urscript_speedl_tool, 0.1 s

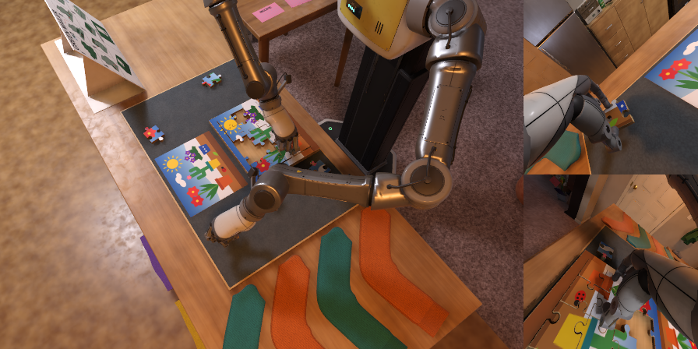R 74 1020 687, 0 100 -1, 52 -1 -85, 30, tips 14 18 122, 16 82 123, 7 47 80, -11 43 71. L -90 1001 377, -1 100 0, 92 1 40, 26, tips 15 -21 122, 17 -78 124, 7 -49 68, -11 -46 61. Base. Camera 1896, 0 87 49, 100 0 0

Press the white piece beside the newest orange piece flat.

speedl(in_tool([0.000, 0.000, 0.000, 0.00, 0.00, 0.00]), a=5) # right
rq_move(181) # right
set_thumb([0.000, 0.000, 0.000]) # right
set_index([0.000, 0.000, 0.000]) # right
set_middle([0.000, 0.000, 0.000]) # right
set_ring([0.000, 0.000, 0.000]) # right
speedl(in_tool([0.000, 0.000, 0.000, 0.00, 0.00, 0.00]), a=5) # left
rq_move(228) # left
set_thumb([0.000, 0.000, 0.000]) # left
set_index([0.000, 0.000, 0.000]) # left
set_middle([0.000, 0.000, 0.000]) # left
set_ring([0.000, 0.000, 0.000]) # left
set_base([0.000, 0.000, 0.00])
